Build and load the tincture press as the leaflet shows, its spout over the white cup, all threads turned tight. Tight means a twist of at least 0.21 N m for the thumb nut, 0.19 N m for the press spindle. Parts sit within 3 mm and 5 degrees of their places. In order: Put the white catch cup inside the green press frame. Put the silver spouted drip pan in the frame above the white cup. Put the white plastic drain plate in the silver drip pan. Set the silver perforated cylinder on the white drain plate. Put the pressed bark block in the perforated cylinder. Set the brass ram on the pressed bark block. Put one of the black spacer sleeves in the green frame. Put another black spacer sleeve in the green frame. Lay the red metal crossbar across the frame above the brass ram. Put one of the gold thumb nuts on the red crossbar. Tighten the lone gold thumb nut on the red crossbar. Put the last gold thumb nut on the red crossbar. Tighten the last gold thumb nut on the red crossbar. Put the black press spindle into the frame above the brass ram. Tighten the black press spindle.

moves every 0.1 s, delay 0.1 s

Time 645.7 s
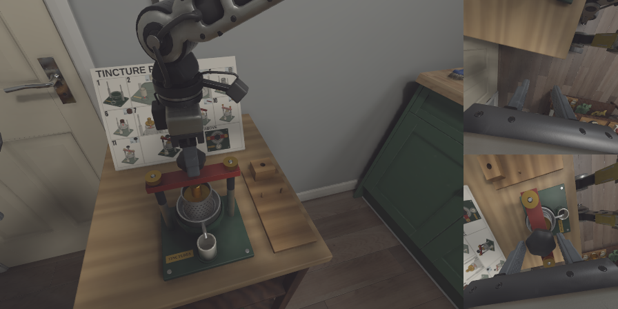C543 R482572327500600500521500402059e545486307 L411576293500600500525500403044e373524232

R500500500500498500500
R500500500500492500500
R500500500500483500500
R500500500500467500500
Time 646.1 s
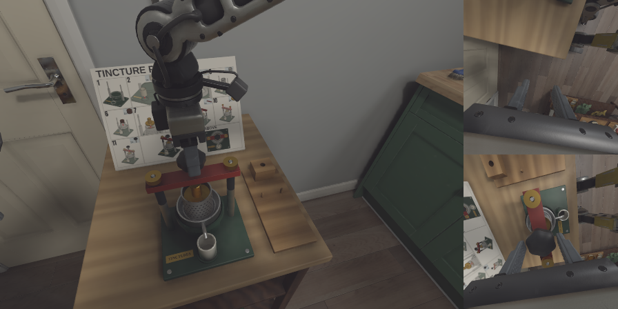C543 R482572327500600500529500404059e545486308 L411576293500600500525500403044e373524232

R501500500500453500500
R500500500500447500500
R500500500500446500500e505511507
R500500500500446500500
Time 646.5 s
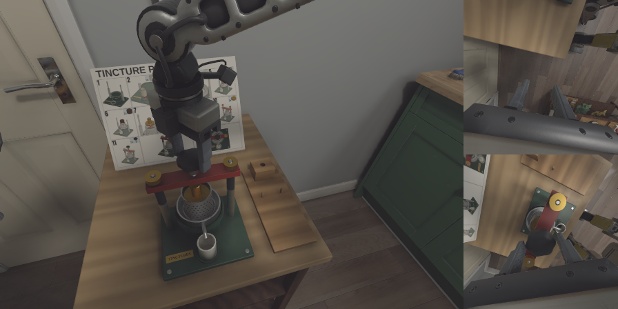C543 R482572327500600500584500445059e548491311 L411576293500600500525500403044e373524232

R500500500500446500500
R500501500500446500500
R500501500500446500500
R500500500500446500500
